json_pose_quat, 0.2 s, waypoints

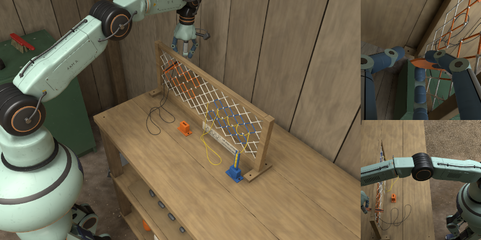R 645 95 1027, -12 1 -99, -99 3 12, 30, tips 0 -35 147, 15 7 149, -15 7 148. Base. Camera -58 -832 1742, 44 59 -68, 80 -60 -1
{"arm": {"position": [0.645, 0.095, 1.027], "rotation": [0.041, 0.694, -0.717, -0.045], "gripper": 0.030, "thumb": [0.000, -0.035, 0.147], "index": [0.015, 0.007, 0.149], "middle": [-0.015, 0.007, 0.148]}, "base": [0.000, 0.000, 0.000]}

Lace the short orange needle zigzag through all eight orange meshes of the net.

{"arm": {"position": [0.641, 0.095, 1.013], "rotation": [0.042, 0.694, -0.717, -0.046], "gripper": 0.015, "thumb": [0.000, -0.035, 0.146], "index": [0.010, 0.005, 0.147], "middle": [-0.009, 0.005, 0.146]}}
